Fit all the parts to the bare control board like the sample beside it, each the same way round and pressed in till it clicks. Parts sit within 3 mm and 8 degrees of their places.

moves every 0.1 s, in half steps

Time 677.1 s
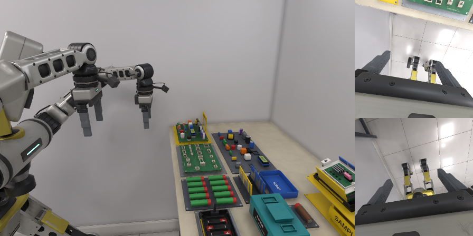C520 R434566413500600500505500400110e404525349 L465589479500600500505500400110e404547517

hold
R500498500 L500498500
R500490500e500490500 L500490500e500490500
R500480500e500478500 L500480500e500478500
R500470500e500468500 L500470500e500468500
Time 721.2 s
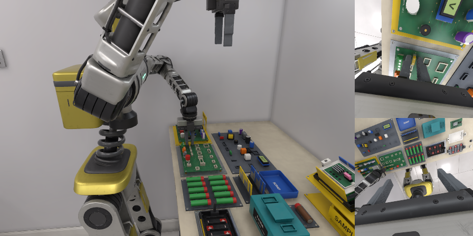C520 R531507416500600500504500400110e500467352 L510623493500600500600500508015e477538549

L500468500
L504442502500496500500
L523448511500476500500
L549470524500450500500e507484499
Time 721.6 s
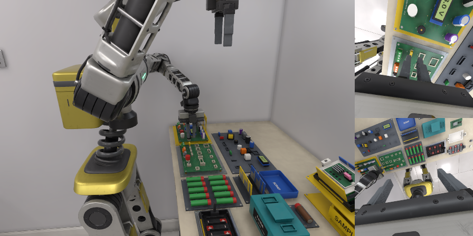C520 R531507416500600500504500400110e500467352 L512615494500600500599500515015e474535550

L574484536500422500500
L588490543500404500500
L595494546502398501500
L596502549502398501500
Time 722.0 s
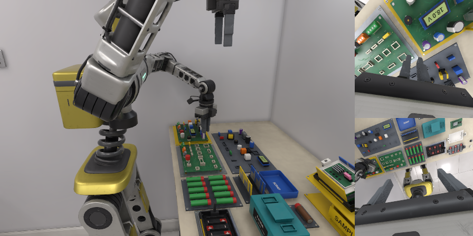C520 R531507416500600500504500400110e500467352 L530612503499600500569501572015e480534549

L597520547501398498500
L592540544501400498500e554516475
L573546538501418498500e550514475
L555542529501442498500
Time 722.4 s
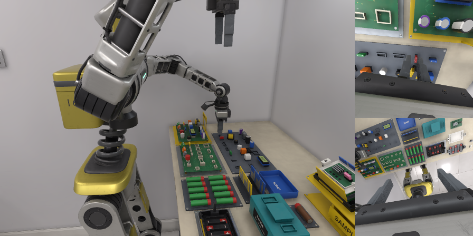C520 R531507416500600500504500400110e500467352 L550619513499600500500500600015e490536544

L528526516501468498500
L509510504
hold
hold
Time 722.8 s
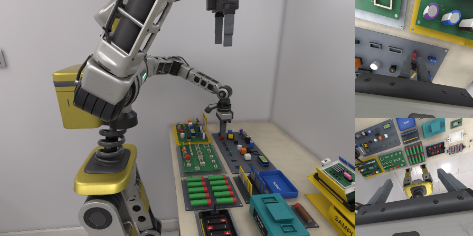C520 R531507416500600500504500400110e500467352 L553622514500600500491500600015e493538542

hold
hold
L496506500
L493512501
L495514502500498500500
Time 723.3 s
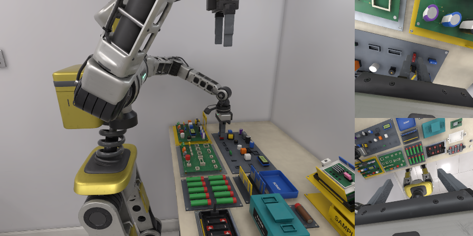C520 R531507416500600500504500400110e500467352 L552623514500600500492500600015e493538543

L499514502
L500514500500500500500
L501514498
L500510500
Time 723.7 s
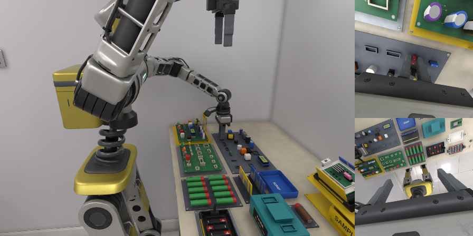C520 R531507416500600500504500400110e500467352 L552626514500600500491500600015e493540542

L500504500500500500485
hold
L500500500
hold
L500496500
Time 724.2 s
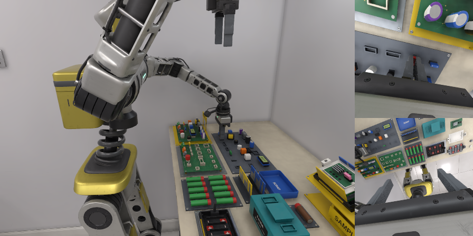C520 R531507416500600500504500400110e500467352 L552627514500600500491500600005e493540542

L500474500
L496452498500504500500
L477442484500526500500
L453446468500552500500
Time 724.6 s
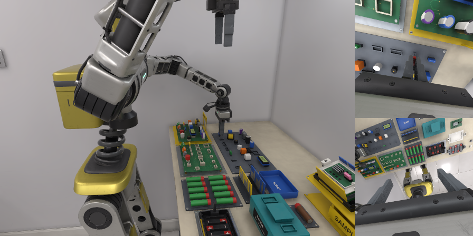C520 R531507416500600500504500400110e500467352 L551620514500600500494500600005e490537544

L430462453500578500500
L414482443499594502500
L408494438499602502500
L406500437499604502500
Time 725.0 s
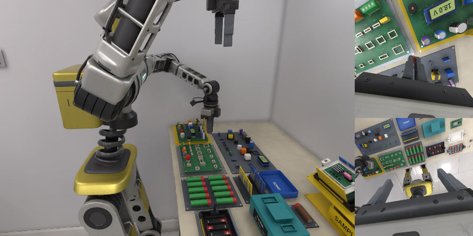C520 R531507416500600500504500400110e500467352 L533613502500600500560500580005e482535548

L406506437499604502500e487500505
L409512440499600502500e498502499
L426510451500582500500e503502499
L446512465500558500500
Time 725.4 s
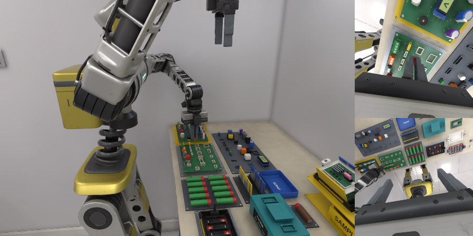C520 R531507416500600500504500400110e500467352 L514614489500600500598500521005e481535548

L471522482499530502500
L490534493499510502500
L498524499
L500508500
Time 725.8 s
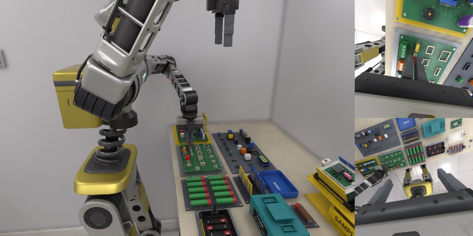C520 R531508416500600500504500400110e500467352 L510620487499600500600500507005e483537547

hold
hold
L504508502
L506518501
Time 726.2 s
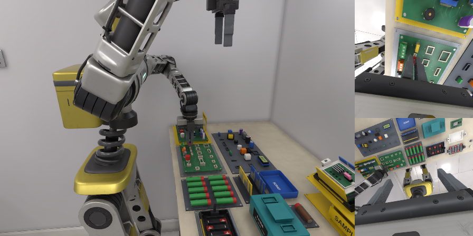C520 R531507416500600500504500400110e500467352 L510620487500600500600500508005e483537547

L504522500
L503520499
L502524501
L501532503
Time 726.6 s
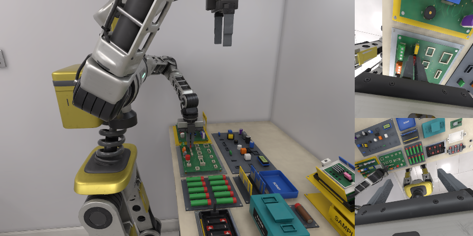C520 R530507416500600500504500400110e500467352 L511623487500600500600500508005e484539547

L501532503
L501532503
hold
L501528503
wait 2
L501514503
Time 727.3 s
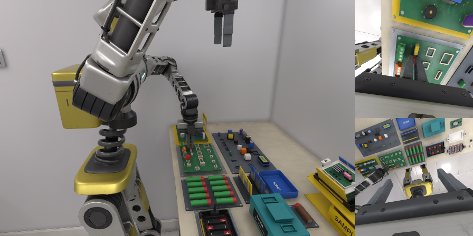C520 R530507416500600501504500400110e500467352 L511624487500600500600500508005e484539547

L500500500
L500496500
hold
hold
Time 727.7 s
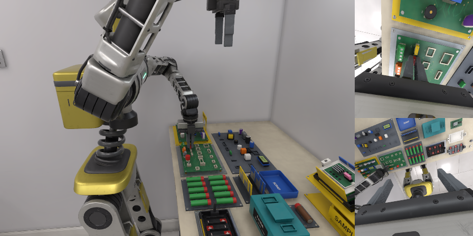C520 R531507416500600500504500400110e500467352 L511624487500600500600500508005e484539547

hold
L500498500501500498510
L500500500
hold
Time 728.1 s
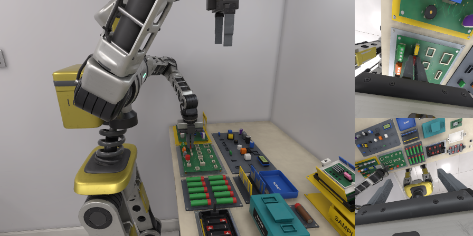C520 R531507416500600500504500400110e500467352 L511624487501600501600499508005e484539547

hold
hold
hold
hold
L500498500
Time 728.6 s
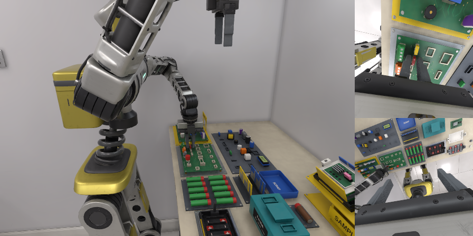C520 R531507416500600500504500400110e500467352 L511624487500600501600500508015e484539547

L500482500
L504466500
L527468495
L550482489
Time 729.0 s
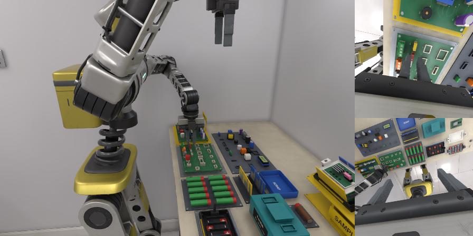C520 R531507416500600500504500400110e500467352 L512619487500600501600499508015e484537547

L576490481e556494476
L594492476e567496468
L601494475e567498462
L601498475e566502456
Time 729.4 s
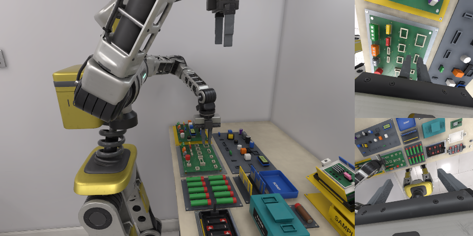C520 R531508416500600500504500400110e500467352 L529617482500600501600500508015e497537540

L603504476
L598512476
L580522481498500499500
L558528486
